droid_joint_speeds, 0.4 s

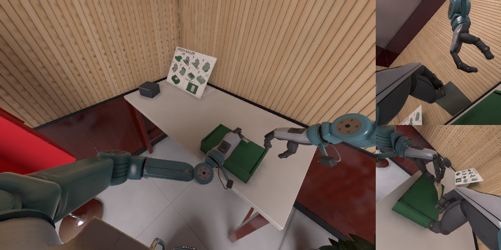R joints 124 31 -147 94 -31 16 134, 547 -163 939, 4 -1 -100, 53 85 1, 34, tips 15 22 124, 21 71 125, 4 71 126. L joints 48 21 -81 94 -67 -53 108, 560 -32 945, 84 -34 -42, -39 16 -91, 0, tips 16 -40 123, 22 -51 126, 4 -52 124. Torso joints 305. Base. Head 22 44. Camera 144 29 1364, 67 27 -69, 37 -93 0

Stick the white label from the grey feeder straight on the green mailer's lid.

[0.01, 0.01, -0.01, 0.02, 0.00, -0.01, 0.00, 0.65, 0.000, 0.000, 0.000, 0.000, 0.000, 0.000, 0.000, 0.000, 0.000, 0.00, 0.00, 0.00, 0.01, 0.00, -0.01, -0.01, 1.00, 0.000, 0.000, 0.000, 0.000, 0.000, 0.000, 0.000, 0.000, 0.000, 0.000, -0.001, 0.001, 0.000, 0.00, 0.00]
